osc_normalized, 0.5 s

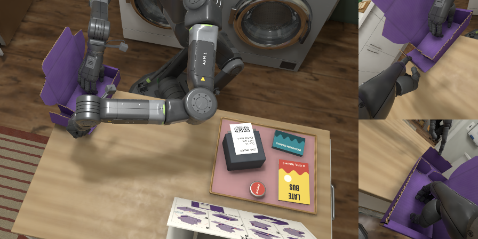R 373 132 838, -1 0 -100, 71 70 -1, 39, tips 15 20 124, 21 74 126, 4 74 126, -12 75 122, -28 77 109. L 455 372 929, -16 25 -96, -50 81 29, 0, tips 31 -83 88, 27 -143 97, 6 -40 64, -10 -37 58, -21 -38 54. Base. Camera 463 942 1988, -24 -42 -87, -91 41 5

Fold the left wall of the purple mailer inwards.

[-0.057, 0.026, -0.006, -0.009, 0.002, 0.076, 0.12, 0.000, 0.000, 0.000, 0.004, 0.006, -0.001, 0.000, 0.000, 0.000, 0.000, 0.000, 0.000, 0.000, 0.000, 0.000, 0.243, 0.310, -0.157, -0.032, -0.008, -0.315, 1.00, 0.000, 0.000, 0.000, 0.000, 0.000, 0.000, 0.000, 0.000, 0.000, 0.000, 0.000, 0.000, 0.000, 0.000, 0.000, 0.000, 0.000, 0.000]
